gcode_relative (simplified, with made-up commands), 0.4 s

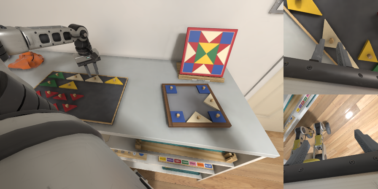R 274 -296 1059, 0 0 -100, 0 -100 0, 110. L 339 587 859, 0 0 -100, -96 29 0, 29. Base. Head 39 47. Camera 101 50 1253, 53 43 -74, 63 -78 0

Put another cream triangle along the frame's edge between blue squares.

T2 G91 G1 X-2.0 Y3.3 Z-3.7 A0.0 B-0.1 C-0.3 S29.5
